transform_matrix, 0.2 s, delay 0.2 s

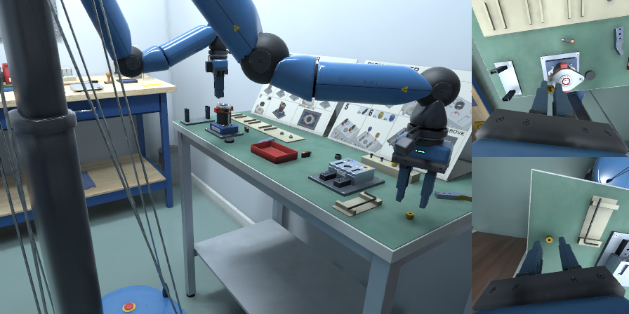R 383 -658 51, 0 0 -100, -17 98 0, 34. L 494 99 141, 1 0 -100, -47 -88 -1, 15. Base. Camera -318 -892 380, 63 69 -36, 74 -67 1
right matrix: -0.985 -0.173 0.000 0.383 -0.173 0.985 0.005 -0.658 -0.001 0.004 -1.000 0.051; gripper: 0.034
left matrix: 0.883 -0.469 0.013 0.494 -0.469 -0.883 -0.001 0.099 0.012 -0.005 -1.000 0.141; gripper: 0.015
base: 0.000 0.000 0.000

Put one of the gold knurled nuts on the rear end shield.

right matrix: -0.985 -0.174 0.001 0.383 -0.174 0.985 -0.002 -0.657 -0.001 -0.003 -1.000 0.044
left matrix: 0.885 -0.466 -0.003 0.494 -0.466 -0.885 0.000 0.099 -0.003 0.001 -1.000 0.137; gripper: 0.009
